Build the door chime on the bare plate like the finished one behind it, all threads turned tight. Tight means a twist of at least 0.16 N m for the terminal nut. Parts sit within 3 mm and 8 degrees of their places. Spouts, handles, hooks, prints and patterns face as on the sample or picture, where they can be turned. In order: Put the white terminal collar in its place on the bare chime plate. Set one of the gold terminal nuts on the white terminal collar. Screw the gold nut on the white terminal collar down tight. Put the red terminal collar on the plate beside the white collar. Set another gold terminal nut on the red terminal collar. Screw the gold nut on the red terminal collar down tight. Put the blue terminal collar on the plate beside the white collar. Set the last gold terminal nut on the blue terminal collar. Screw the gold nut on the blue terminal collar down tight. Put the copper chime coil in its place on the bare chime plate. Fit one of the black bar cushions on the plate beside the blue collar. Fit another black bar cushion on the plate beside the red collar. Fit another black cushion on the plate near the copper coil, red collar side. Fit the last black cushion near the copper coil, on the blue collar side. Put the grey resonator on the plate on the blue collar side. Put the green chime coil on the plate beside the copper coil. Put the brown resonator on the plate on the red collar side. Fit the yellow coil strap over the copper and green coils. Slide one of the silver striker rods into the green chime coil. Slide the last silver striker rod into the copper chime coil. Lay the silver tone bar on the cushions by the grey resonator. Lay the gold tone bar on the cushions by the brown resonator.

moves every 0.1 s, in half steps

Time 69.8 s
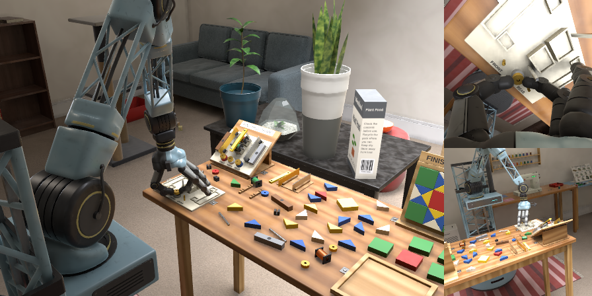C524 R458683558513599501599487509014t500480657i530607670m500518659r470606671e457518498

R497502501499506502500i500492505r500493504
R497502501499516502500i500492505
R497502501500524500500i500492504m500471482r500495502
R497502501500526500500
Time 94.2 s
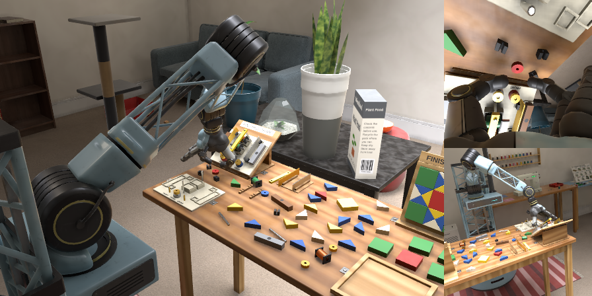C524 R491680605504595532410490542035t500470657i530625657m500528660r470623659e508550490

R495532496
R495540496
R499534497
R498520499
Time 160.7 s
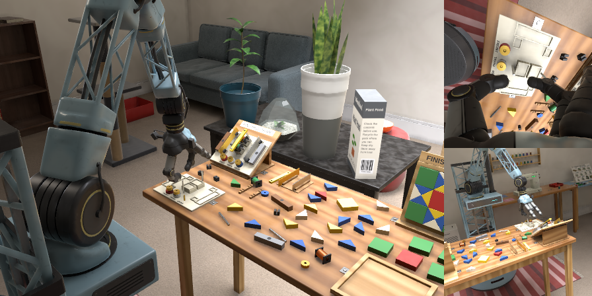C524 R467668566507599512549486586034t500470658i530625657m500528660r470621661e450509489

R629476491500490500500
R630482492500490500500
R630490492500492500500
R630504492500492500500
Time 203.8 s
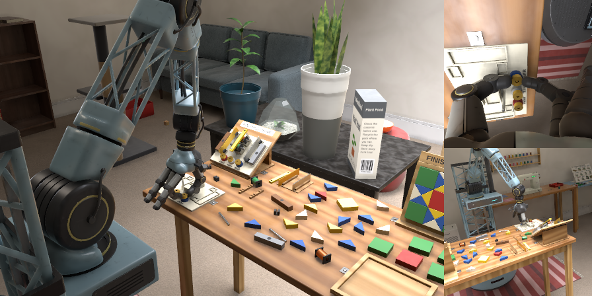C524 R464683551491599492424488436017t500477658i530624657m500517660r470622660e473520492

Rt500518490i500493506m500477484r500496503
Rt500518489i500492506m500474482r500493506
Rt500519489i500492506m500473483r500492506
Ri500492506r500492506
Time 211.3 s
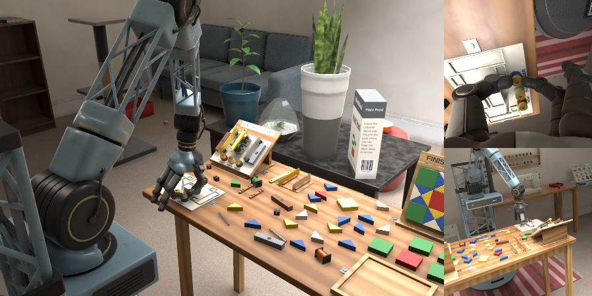C524 R465683551489599493416487448015t500478657i530595676m500516660r470594676e472520492

Rm500500501
Rm500501500
Rt500500499
Rt500499499m500501499
Rt500495500i500502499m500505500r500502499
Rt500494500i500516492m500508499r500516492
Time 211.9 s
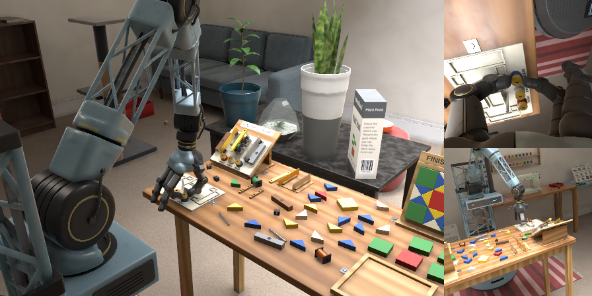C524 R465682551490599493416487448021t500475657i530595676m500519660r470596675e472520492

Rt500496501i500520488m500506500r500520489
Rt500500501i500520487m500503500r500516490
Ri500511491r500514490
Rt500502500i500510492m500499500r500510492
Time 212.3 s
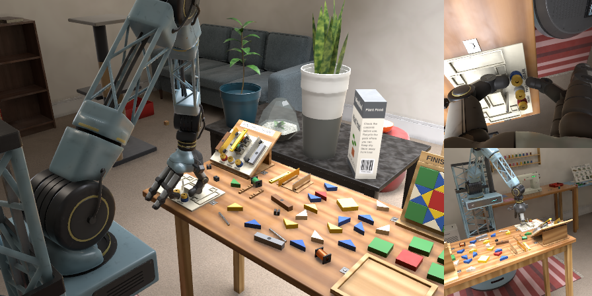C524 R465682551490599493416487448029t500472658i530616665m500525660r470616664e472520492

Ri500509492r500508494
R507496494t500497500i500508493m500503500
R520486485t500493500i500505496m500507500
R539482471500510500500t500492500i500504496m500508500r500501499
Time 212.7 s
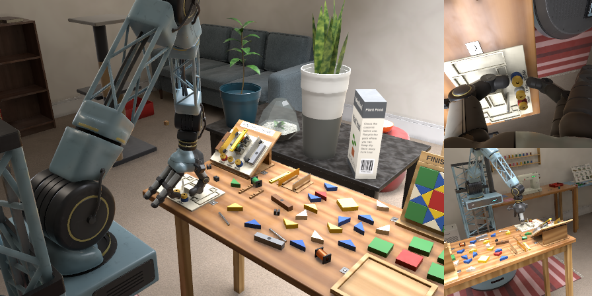C524 R466681550490599493416488448033t500471658i530623659m500527660r470623659e472519490

R556488457501530498500i500502498
R573496443501544498500t500497500
R589498432501548498500
R598498425499548497500
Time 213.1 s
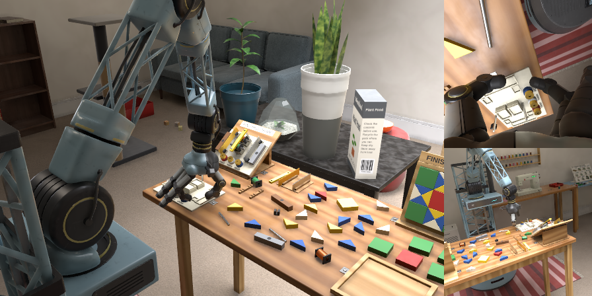C524 R477679542489599496406489467043t500465658i530625657m500532660r470623659e476515481

R602500422499548497500e512474444
R599500423500548496500
R599500423502546496500
R599500424499546497500
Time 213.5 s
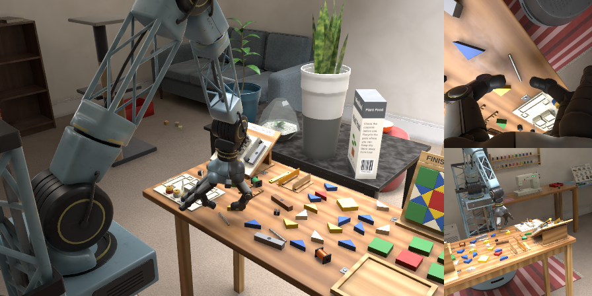C524 R500679524491600500400491503044t500465658i530625657m500532660r470623659e481512472

R601498424499546497500
R601500424499548497500
R601500424500548496500
R599500424499546497500e508492462
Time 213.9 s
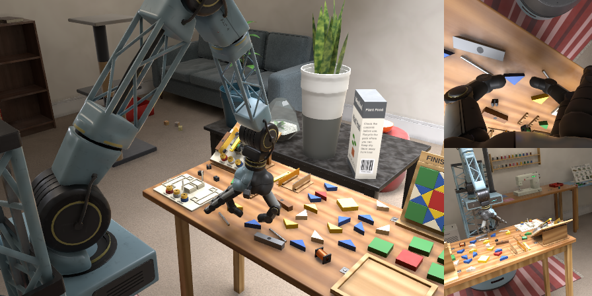C524 R520678509493600503407492536044t500465658i530625657m500532660r470623659e487512463

R598498425497546497500e507494468
R598498425497546497500e511496470
R601500424497548497500e516498470
R599500424499548497500e517502472
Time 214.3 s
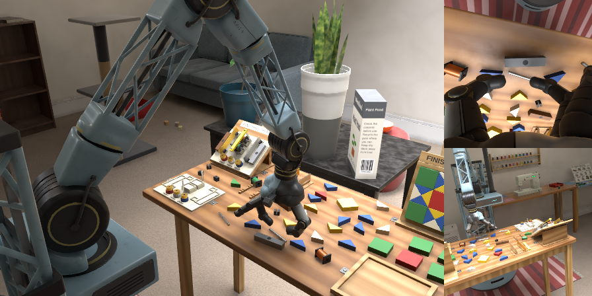C524 R538677496495600503421494561044t500465658i530625657m500532660r470623659e492513457

R599500423499548497500
R591500428497546497500
R579502439497544497500
R561506455497534497500
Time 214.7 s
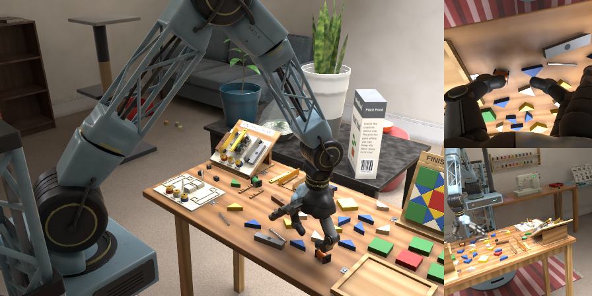C524 R559677480497600504448496585044t500465658i530625657m500532660r470623659e497516453

R545512467499518497500
R526514481
R513508490
hold
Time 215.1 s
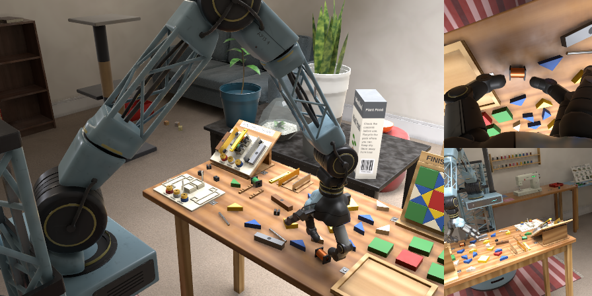C524 R565679475499600503455496589044t500465658i530625657m500532660r470623659e501519452

hold
hold
hold
R497516501
R497530501
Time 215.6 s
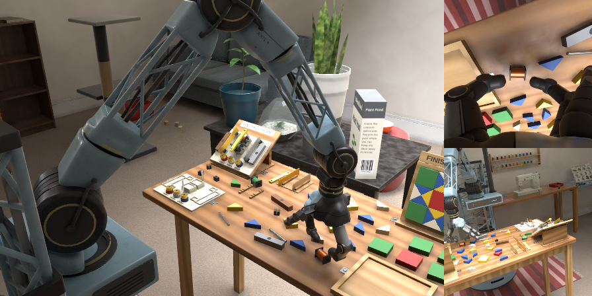C524 R565679475499600503455497589044t500465658i530625657m500532660r470623659e501519452

R498538499
R500532500
R500518500
hold
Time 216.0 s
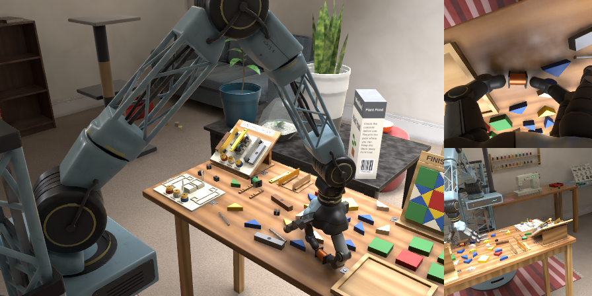C524 R565685475499600503455497589044t500465658i530625657m500532660r470623659e505522453

R500502500
Rt500501500m500497500
Rt500503500m500495500
Rm500495500
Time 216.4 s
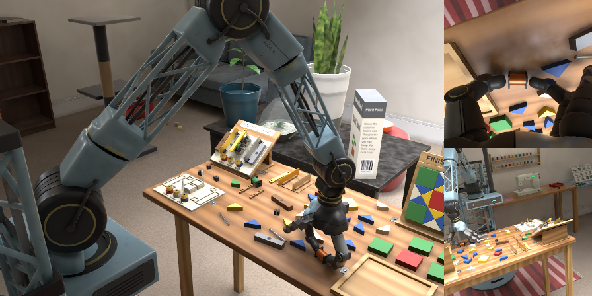C524 R565685475499600503455497589041t500466658i530625657m500530660r470623659e505522453

Rt500505500m500495500
Rt500505500m500495500
Rt500505500m500495500
Rt500499500m500499500
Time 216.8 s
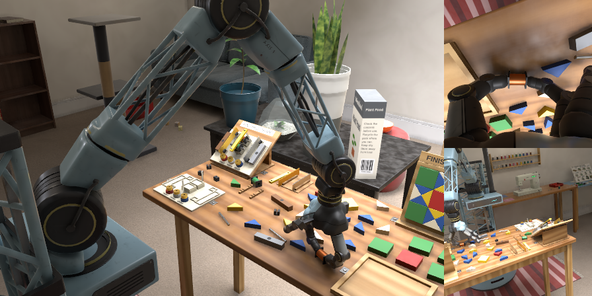C524 R565685475499600503455497589033t500470658i530625657m500526660r470623659e505522453

Rt500501499i500495504m500496498r500499501
Ri500493506r500496503
Rt500503499i500493506m500495498r500494505
Ri500492506r500494504
Ri500492506r500493505
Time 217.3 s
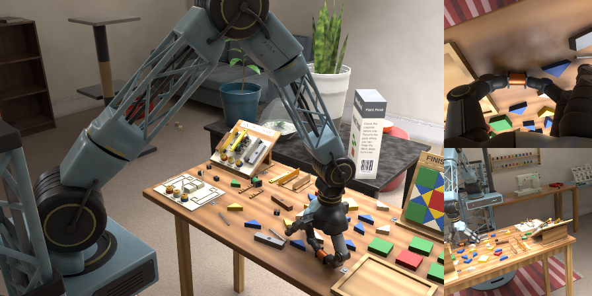C524 R565685475499600503455497589032t500470658i530617664m500525660r470617663e505522453

Ri500493505r500494504
Ri500493504r500492505
R500500500
R500496500i500496502r500495503
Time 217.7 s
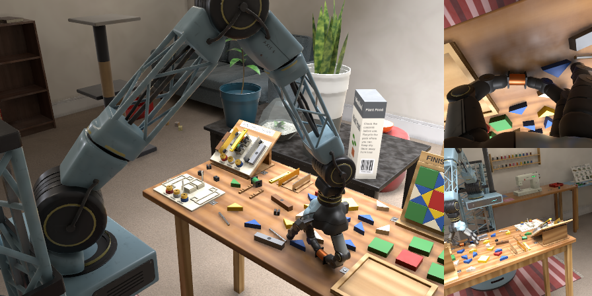C524 R565685475499600503455497589032t500470658i530607669m500525660r470608669e505522453

R500492500
R497488501
R488476501
R476464509
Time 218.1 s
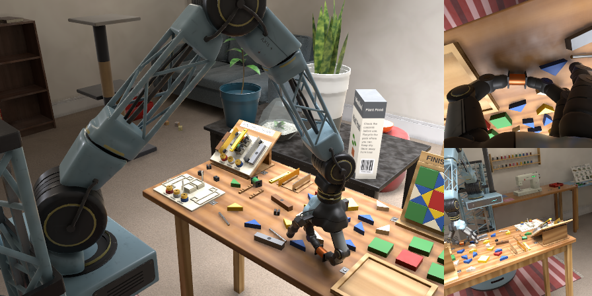C524 R564682476499600503455497589032t500470658i530606670m500525660r470606670e503520452

R455460537500498500500
R436468566499494502500
R425476587499492502500e433464538
R420478592500490500500
